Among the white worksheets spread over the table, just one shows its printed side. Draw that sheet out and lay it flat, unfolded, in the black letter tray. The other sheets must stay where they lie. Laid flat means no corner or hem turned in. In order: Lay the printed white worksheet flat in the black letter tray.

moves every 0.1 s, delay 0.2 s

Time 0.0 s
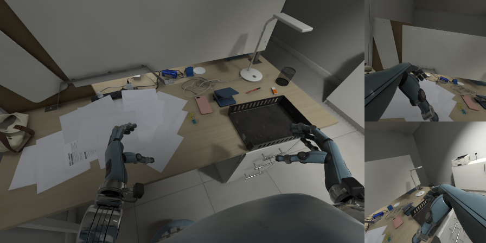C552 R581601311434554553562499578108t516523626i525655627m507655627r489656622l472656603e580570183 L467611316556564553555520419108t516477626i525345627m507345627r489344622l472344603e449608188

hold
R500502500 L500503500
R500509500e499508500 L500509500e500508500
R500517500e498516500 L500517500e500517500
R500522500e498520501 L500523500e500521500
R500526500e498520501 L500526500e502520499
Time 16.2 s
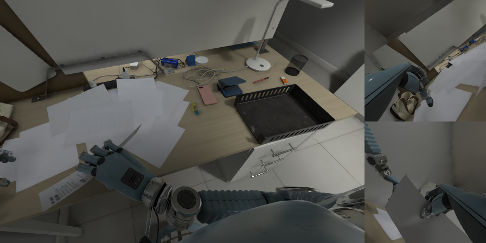C552 R446598289436570531437428530000t516580626i525591628m507595628r489589622l472593606e574606268 L375609291495591540511541409048t516443628i525379627m506379627r489378622l473375606e395556171

R547496523501506499500e543479489
R549496524502506499500e542476486
R549496524502506498500e540474481
R549496524501506498500
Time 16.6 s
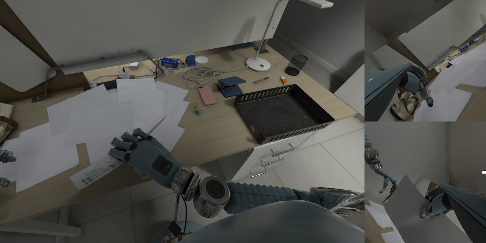C552 R465596299439570537438429533000t516580626i525591628m507595628r489589622l472593606e589599266 L375609291495591540511541409048t516443628i525379627m506379627r489378622l473375606e395556171

R549497523501506499500
R549498523502506499500
R549498523502507499500e513489449
R548499523502507499500e489508428
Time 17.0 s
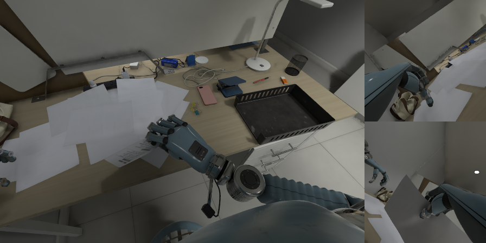C552 R486595309444571543439430537000t516580626i525591628m507595628r489589622l472593606e606587256 L375609291495591540511541409048t516443628i525379627m506379627r489378622l473375606e395556171

R550501523502507498500e469522423
R553502522501507498500e468517442
R552502522501507498500
R551501523501507498500
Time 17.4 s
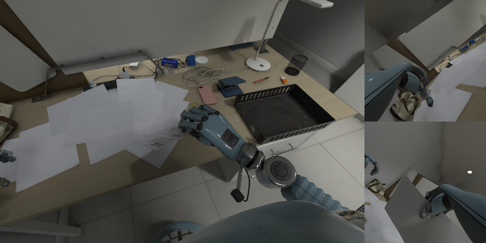C552 R508594319450571549441430540000t517580626i525592628m507594628r489589622l472593606e603588229 L375608291496591540511541409048t516443628i525379627m506379627r489378622l473375606e395556171

R550501523501507498500
R550501523502507499500t500508497e497502498
R550501523502507499500e500501502
R550500523501507498500
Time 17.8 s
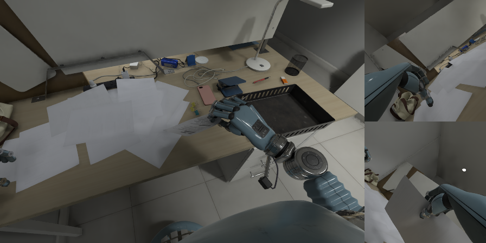C552 R531594329457572555442431544000t517580626i525592628m507594627r489589622l472593606e597590220 L375608291495591540511541409048t516443628i525379627m506379627r489378622l473375606e395556171

R550500522501506498500
R550501522501506498500
R550502522502507498500e504501512
R550502521502507499500
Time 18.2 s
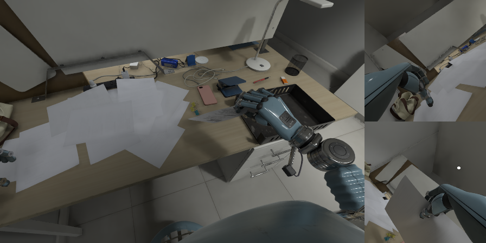C552 R553594339463571560445432548000t517580626i525592628m507594627r489589622l472593606e598591222 L375608291495591540511541409048t516443628i525379627m506379627r489378622l473375606e395556171

R550502521501506498500
R550501521501506498500
R550501521501507498500e508497520
R550502521501507498500e509495521
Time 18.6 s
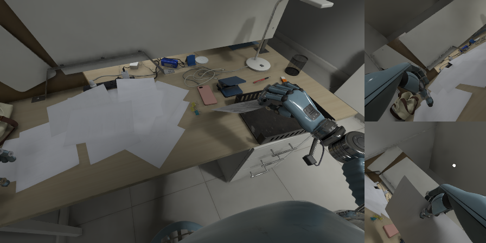C552 R575595348470571564448432551000t517580626i525592628m507594627r489589622l472593606e599591228 L375608291495591540511541409048t516443628i525379627m506379627r489378622l473375606e395556171

R550502521501507498500e509496524
R549502521501506498500e508496525
R544505519501506498500e506496526
R536510516501505498500e503497524
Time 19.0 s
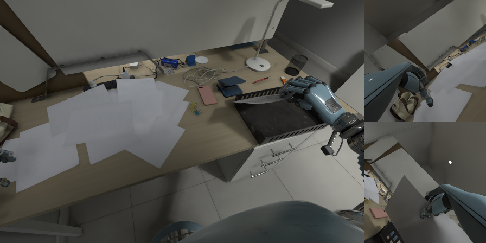C552 R598596357478570568451432554000t517580626i525591628m507594627r489589622l472593606e603590238 L375608291495591540511541409048t516443628i525379627m506379627r489378622l473375606e395556171

R522520512
R510528509500502499500
R503533506499502499500
R500533503497501499500
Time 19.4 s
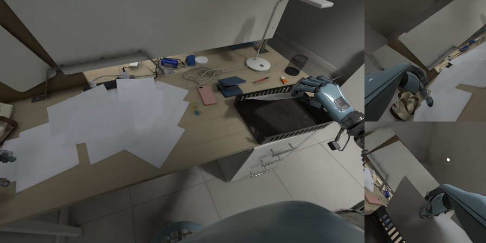C552 R611602364482569570453432556000t517580626i525591628m507594627r489589622l472593606e604589249 L375608291495591540511541409048t516443628i525379627m506379627r489378622l473375606e395556171

R500529498493501499500
R501524493489502498500
R503518491486503497500e512490483
R502514492484503498500
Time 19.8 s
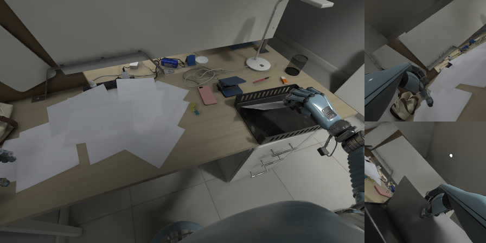C552 R612616364484574565453436561000t517580626i525592628m507594627r489589622l472593606e601592254 L375608291495591540511541409048t516443628i525379627m506379627r489378622l473375606e395556171

R501510494487502498500
R501506495491501498500
Ri499494498
R500500499499500500500
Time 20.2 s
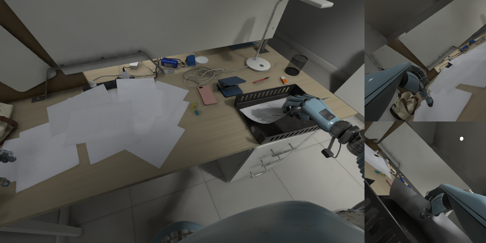C552 R613622361489586549453452574000t516580626i525592628m507594627r489589622l472593606e606587248 L375608291495591540511541409048t516443628i525379627m506379627r489378622l473375606e395556171

R500500500
hold
hold
hold
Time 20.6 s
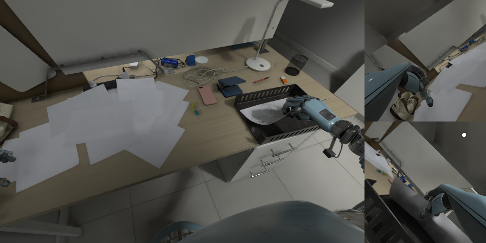C552 R613623360489587547453454575000t516580626i525592628m507594627r489589622l472593606e607586247 L375608291495591540511541409048t516443628i525379627m506379627r489378622l473375606e395556171

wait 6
R500503500499501499500
R500507500498502499500
R500512500497503499500t500505498i499498498m499500499r500503500l500502500
R500514500497504498500t500501499i500504499m500503499r500508500l500507500
R500511500497503498500t499490502i501517500m500513500r500522500l500516501
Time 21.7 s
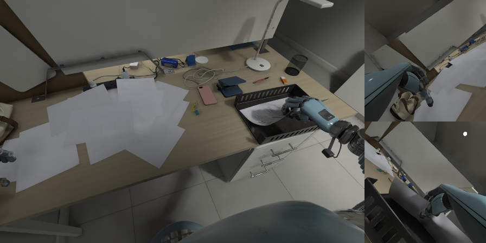C552 R613624360491588546454455576000t516580626i525592628m507594627r489589622l472593606e607586247 L375608291495591540511541409048t516443628i525379627m506379627r489378622l473375606e395556171

R500506500496501498500t500488501i500519500m500515500l500514501
R500502500496500499500t501488501i499517500m500515501r500514500l500515499
R500501499497500499500t500492500i499507500m500508500l501509499
R500500499497500499500t499493500m500503500
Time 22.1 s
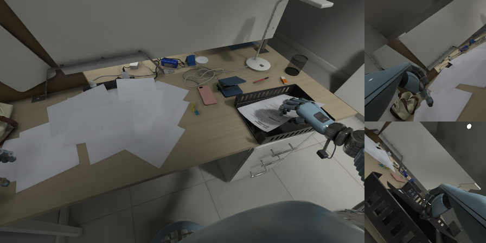C552 R613629360495591542456460580016t516573627i526607628m507606627r489608622l472608607e607586246 L375608291495591540511541409048t516443628i525379627m506379627r489378622l473375606e395556171

R500500500497500499500t500499500r500501500
R500500500497500499500t500501498i500499500
R500500500497500499500t501502498
R500500499497500499500
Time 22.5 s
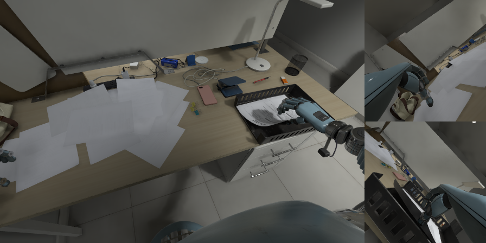C552 R613629360496593538455465582034t516563629i525614628m507613627r489613622l473616606e609584246 L375608291495591540511541409048t516443628i525379627m506379627r489378622l473375606e395556171

R501499498497500499500
R502496495497500499500
R502491492497500500500
R502481491e511483489
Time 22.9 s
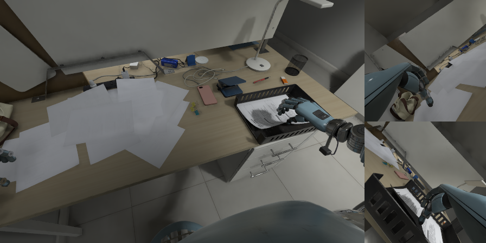C552 R613629359498594533455469584032t516565627i525613628m507613627r489614622l473616606e611581246 L375608291495591540511541409048t516443628i525379627m506379627r489378622l473375606e395556171

R503473492501500501500e510483488
R508466493502500503500e508486490
R512461494502499506500e508485493
R516458495502499508500
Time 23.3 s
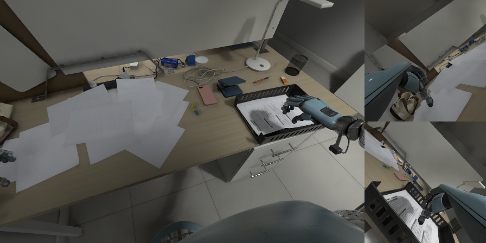C552 R614622355498595531455471585032t516565627i525613628m507613627r489614622l473616606e615575242 L375609291495591540511541409048t516443628i525379627m506379627r489378622l473375606e395556171

R518459495501500508500
R515468496500500507500
R509479497500500505500
R505490499
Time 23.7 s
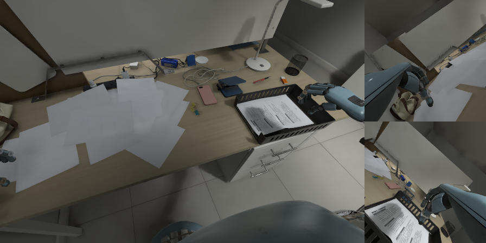C552 R621604353488593534458465584032t516565627i525613628m507613627r489614622l473616606e618568239 L375608291495591540511541409048t516443628i525379627m506379627r489378622l473375606e395556171

R501497500
hold
hold
hold
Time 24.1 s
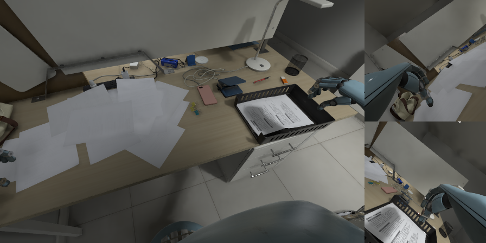C552 R623598352484593533460463584032t516565627i525613628m507613627r489614622l473616606e619566240 L375608291495591540511541409048t516443628i525379627m506379627r489378622l473375606e395556171

hold
hold
hold
hold
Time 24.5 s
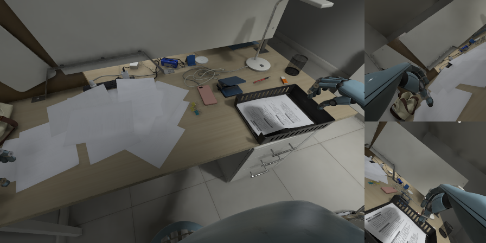C552 R623598352484593534460463584032t516565627i525613628m507613627r489614622l473616606e619566240 L375608291495591540511541409048t516443628i525379627m506379627r489378622l473375606e395556171

hold
hold
hold
hold
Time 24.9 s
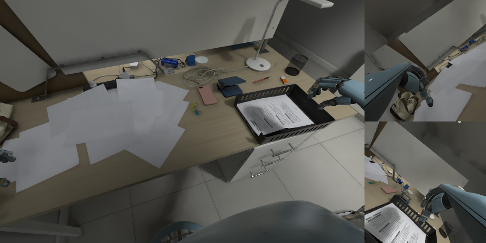C552 R623598352484593534460463584032t516565627i525613628m507613627r489614622l473616606e619566240 L375608291495591540511541409048t516443628i525379627m506379627r489378622l473375606e395556171

done
